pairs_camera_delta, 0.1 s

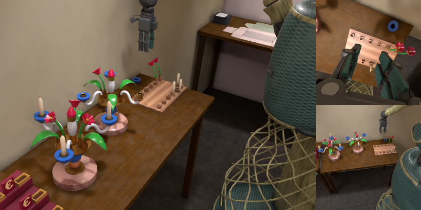R -58 -291 1634, -6 85 52, 43 -45 79, 42. Base. Camera 885, 8 -85 -53

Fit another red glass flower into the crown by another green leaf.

position x=+10 y=-9 z=+53 rotation rx=-0.1 ry=+0.8 rz=+0.5 | base forward=+0 left=+0 turn_left=+0.0
